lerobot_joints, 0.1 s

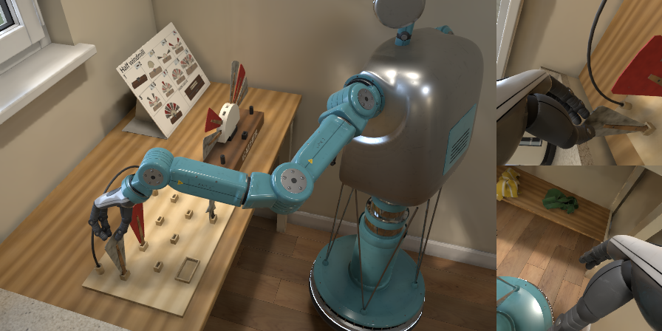R joints -20 12 -26 128 6 -74 19, 224 -82 693, -36 19 -91, 92 26 -30, 96, tips 15 -12 123, 21 106 124, 4 106 125. L joints 145 107 -112 69 60 -62 -16, 313 828 1001, -10 34 -94, -88 -47 -7, 12, tips 16 -34 124, 21 -60 125, 4 -61 125. Torso joints 268. Base. Camera -353 1062 1736, 53 -55 -65, -73 -68 -2
{"right_j1.pos": -20.4, "right_j2.pos": 12.4, "right_j3.pos": -25.7, "right_j4.pos": 128.5, "right_j5.pos": 6.2, "right_j6.pos": -74.3, "right_j7.pos": 19.2, "right_grip.pos": 100, "right_thumb_x.pos": 15.0, "right_thumb_y.pos": -12.0, "right_thumb_z.pos": 123.1, "right_index_x.pos": 21.2, "right_index_y.pos": 105.6, "right_index_z.pos": 124.2, "right_middle_x.pos": 4.0, "right_middle_y.pos": 106.3, "right_middle_z.pos": 125.3, "left_j1.pos": 145.5, "left_j2.pos": 107.5, "left_j3.pos": -111.6, "left_j4.pos": 69.1, "left_j5.pos": 59.6, "left_j6.pos": -62.2, "left_j7.pos": -16.1, "left_grip.pos": 12, "left_thumb_x.pos": 15.6, "left_thumb_y.pos": -33.6, "left_thumb_z.pos": 124.3, "left_index_x.pos": 20.8, "left_index_y.pos": -59.7, "left_index_z.pos": 125.4, "left_middle_x.pos": 4.3, "left_middle_y.pos": -61.0, "left_middle_z.pos": 124.9, "t1.pos": 267.6, "forward.pos": 0.0, "left.pos": 0.0, "turn_left.pos": 0.0}

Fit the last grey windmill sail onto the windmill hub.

{"right_j1.pos": -20.4, "right_j2.pos": 12.4, "right_j3.pos": -25.7, "right_j4.pos": 128.5, "right_j5.pos": 6.2, "right_j6.pos": -74.3, "right_j7.pos": 19.2, "right_grip.pos": 100, "right_thumb_x.pos": 15.0, "right_thumb_y.pos": -12.0, "right_thumb_z.pos": 123.1, "right_index_x.pos": 21.2, "right_index_y.pos": 105.6, "right_index_z.pos": 124.3, "right_middle_x.pos": 4.0, "right_middle_y.pos": 106.3, "right_middle_z.pos": 125.3, "left_j1.pos": 144.8, "left_j2.pos": 108.3, "left_j3.pos": -113.6, "left_j4.pos": 69.3, "left_j5.pos": 60.1, "left_j6.pos": -59.6, "left_j7.pos": -15.3, "left_grip.pos": 4, "left_thumb_x.pos": 14.6, "left_thumb_y.pos": -37.6, "left_thumb_z.pos": 124.3, "left_index_x.pos": 20.8, "left_index_y.pos": -54.7, "left_index_z.pos": 125.5, "left_middle_x.pos": 4.3, "left_middle_y.pos": -56.9, "left_middle_z.pos": 124.9, "t1.pos": 267.7, "forward.pos": 0.3, "left.pos": 0.0, "turn_left.pos": 0.0}
